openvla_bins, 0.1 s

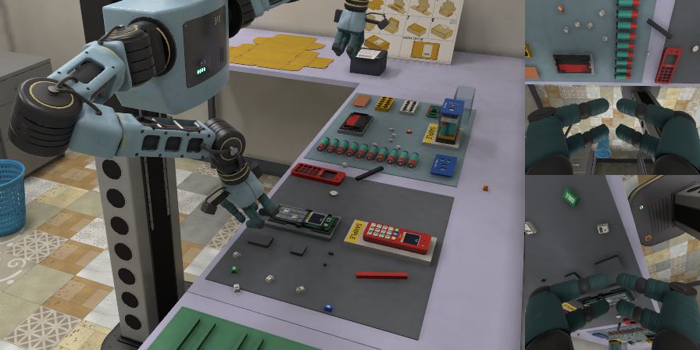R -17 94 1156, 26 70 67, -67 -37 64, 8, tips 19 -12 109, 19 12 110, -19 12 109, -19 -12 109. L 221 -308 1499, -11 85 51, -39 44 -81, 7, tips 19 12 109, 19 -12 109, -19 -12 109, -19 12 109. Base. Camera 1492, 0 -88 -48

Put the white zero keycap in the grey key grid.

125 132 128 133 112 116 19 128 128 128 128 128 128 128 128 128 128 128 128 128 128 128 128 128 128 17 128 128 128 128 128 128 128 128 128 128 128 128 128 128 128
